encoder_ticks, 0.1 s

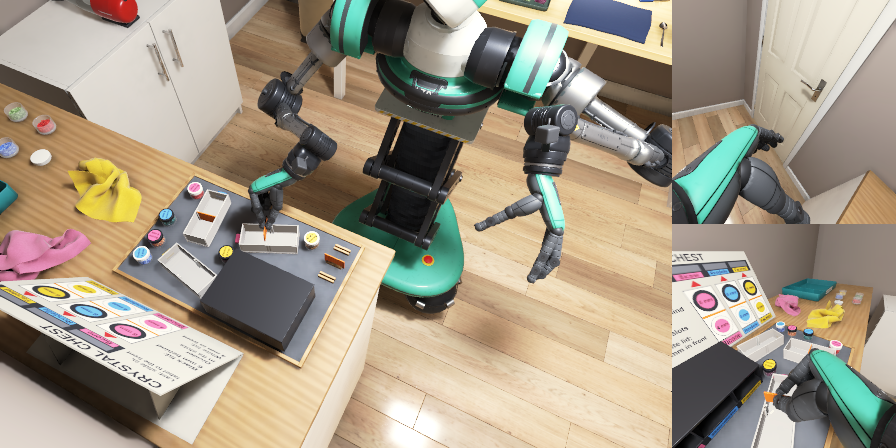R joints 37 33 -36 122 -3 -107 116, 540 -204 90, 57 17 -81, 29 -96 1, 0, tips 15 38 125, 17 50 125, 6 44 64, -10 42 58, -22 41 52. L joints 70 74 -36 133 53 -97 134, 499 280 294, 66 -37 -65, -36 -92 17, 96, tips 15 12 123, 21 -106 124, 4 -106 125, -13 -107 122, -28 -104 102. Torso joints 238. Base. Camera 960 190 976, -47 -24 -85, -45 89 0
2470,2423,1637,3431,2010,829,3372,0,15,38,125,17,50,125,6,44,64,-10,42,58,-22,41,52,2850,2885,1636,3561,2656,949,3571,96,15,12,123,21,-106,124,4,-106,125,-13,-107,122,-28,-104,102,238,0,0,2048

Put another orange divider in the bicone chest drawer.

2469,2417,1644,3426,2021,826,3371,0,17,48,122,17,47,123,6,44,64,-11,42,58,-21,40,53,2850,2884,1636,3561,2656,949,3571,96,15,12,123,21,-106,124,4,-106,125,-13,-107,122,-28,-104,102,238,0,0,2048
